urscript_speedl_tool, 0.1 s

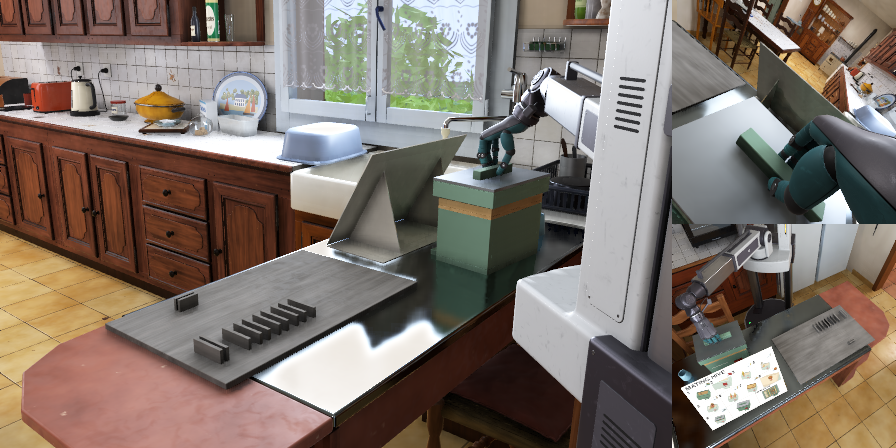R 379 325 1537, -4 100 -6, -83 0 56, 16, tips 16 31 122, 21 63 123, 4 60 123, -13 57 119, -27 58 108. Base. Camera 550, 0 29 96, 100 0 0

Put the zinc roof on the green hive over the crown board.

speedl(in_tool([-0.003, -0.001, 0.021, 0.00, 0.00, 0.00]), a=5)
rq_move(251)
set_thumb([0.000, 0.000, 0.000])
set_index([0.000, 0.000, 0.000])
set_middle([0.000, 0.000, 0.000])
set_ring([0.000, 0.000, 0.000])
set_little([0.000, 0.000, 0.000])
set_base([0.000, 0.000, 0.00])
